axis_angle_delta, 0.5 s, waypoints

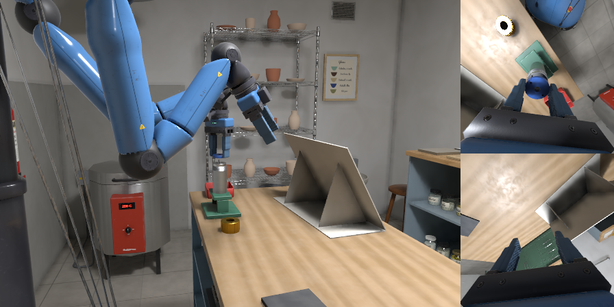R 452 -329 315, 46 -28 -84, 81 52 27, 70. L 548 -30 213, 0 0 -100, -12 99 0, 46. Base. Camera -271 -897 414, 70 70 -17, 70 -71 -1

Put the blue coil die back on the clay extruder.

right position: 0.0 0.0 0.0
left position: 0.0 0.0 -1.3; rotation: 0.04 0.09 -1.00 0.5; gripper: 3.6
base: 0.0 0.0 0.0
